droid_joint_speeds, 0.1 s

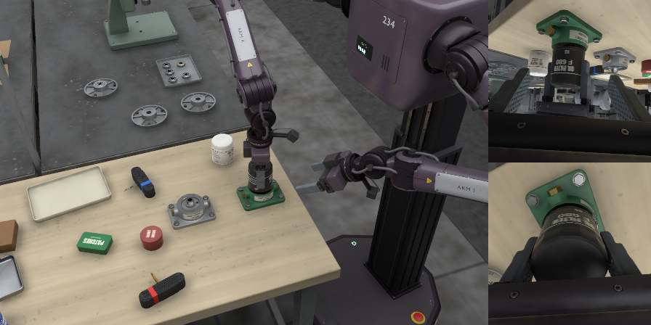R joints 96 26 -132 111 -51 -8 -163, 371 -120 883, 0 0 -100, 45 90 0, 67. L joints -12 53 -55 131 1 -27 20, 290 -2 932, 46 -67 -59, 82 57 0, 88. Torso joints 830. Base. Camera 859 814 1859, -32 -68 -66, -89 45 -3

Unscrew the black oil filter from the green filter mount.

[0.00, 0.00, 0.00, -0.01, 0.00, 0.01, 0.00, 0.25, 0.01, 0.00, 0.00, 0.00, -0.01, 0.00, 0.01, 0.20, -0.001, 0.000, 0.000, 0.00]
